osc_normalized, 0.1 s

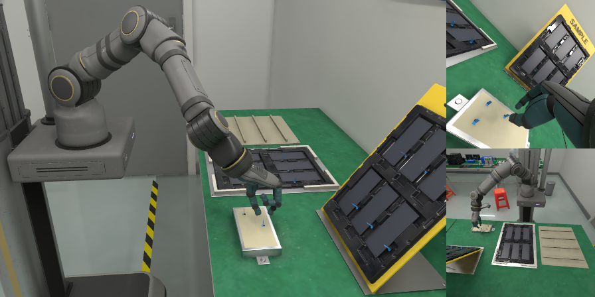R 501 -346 56, 5 -1 -100, 99 -14 5, 5, tips 13 27 105, 13 52 106, 5 37 62. Base. Camera 347 -988 497, 9 90 -42, 100 -10 1

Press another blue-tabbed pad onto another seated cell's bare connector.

[-0.001, 0.000, -0.044, 0.000, 0.000, 0.000, 1.00, 0.000, 0.019, 0.000, 0.003, -0.018, 0.000, 0.000, 0.000, 0.000, 0.000, 0.000, 0.000]
